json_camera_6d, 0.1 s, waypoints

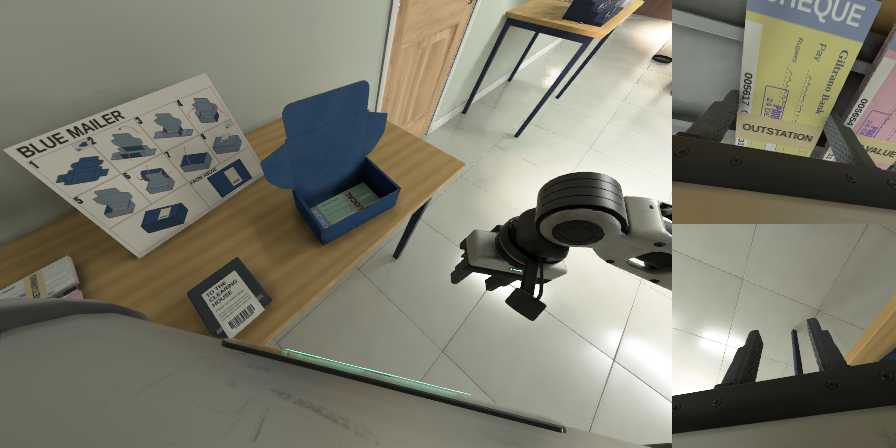R 249 101 405, 0 56 83, -98 -17 12, 50. L -554 296 406, 0 56 83, -69 -61 40, 91. Base. Head 12 56. Camera 535, 0 -56 -83
{"right": {"position": [0.249, 0.101, 0.405], "rotation": [-0.208, 0.813, -0.544, -0.978, -0.172, 0.116], "gripper": 0.050}, "left": {"position": [-0.554, 0.296, 0.406], "rotation": [-0.728, 0.570, -0.381, -0.685, -0.605, 0.405], "gripper": 0.091}, "base": [0.000, 0.000, 0.000], "head": [0.208, 0.979]}

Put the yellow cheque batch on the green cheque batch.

{"right": {"position": [0.249, 0.101, 0.406], "rotation": [-0.208, 0.814, -0.543, -0.978, -0.173, 0.116], "gripper": 0.050}, "left": {"position": [-0.552, 0.285, 0.393], "rotation": [-0.735, 0.561, -0.381, -0.678, -0.611, 0.409], "gripper": 0.081}, "base": [0.001, 0.000, 0.000], "head": [0.212, 0.970]}
